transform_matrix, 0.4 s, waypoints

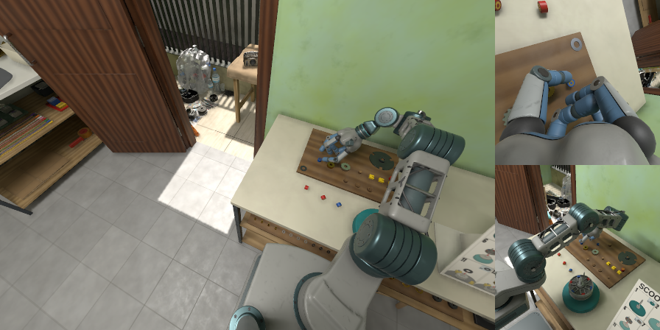R 623 93 863, -25 54 -80, 90 43 0, 33, tips 0 -27 157, -15 0 130, 0 26 157, 23 0 97. Base. Camera 6 193 1542, 51 23 -83, 41 -91 0
matrix: -0.344 0.904 -0.253 0.623 0.724 0.427 0.543 0.093 0.599 0.004 -0.801 0.863; gripper: 0.033; thumb: 0.000 -0.027 0.157; index: -0.015 0.000 0.130; middle: 0.000 0.026 0.157; ring: 0.023 0.000 0.097
base: 0.000 0.000 0.000

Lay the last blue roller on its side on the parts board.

matrix: -0.339 0.904 -0.260 0.620 0.712 0.427 0.558 0.094 0.615 0.004 -0.788 0.831; gripper: 0.034; index: -0.017 0.000 0.127; ring: 0.023 0.000 0.099
